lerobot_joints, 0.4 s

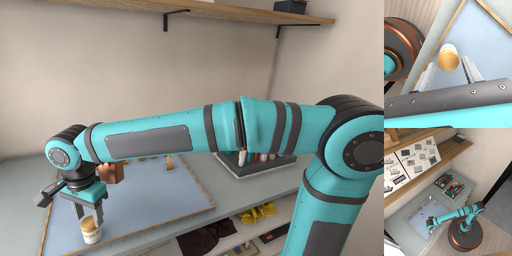R joints -56 -2 108 0 74 100, 381 467 88, 1 0 -100, 70 71 0, 55. Camera -88 405 557, 81 -41 -42, -43 -90 5
{"j1.pos": -55.6, "j2.pos": -2.2, "j3.pos": 107.6, "j4.pos": -0.3, "j5.pos": 74.3, "j6.pos": 100.4, "grip.pos": 50}

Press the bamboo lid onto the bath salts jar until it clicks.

{"j1.pos": -55.7, "j2.pos": -2.1, "j3.pos": 107.5, "j4.pos": -0.3, "j5.pos": 74.5, "j6.pos": 100.5, "grip.pos": 14}
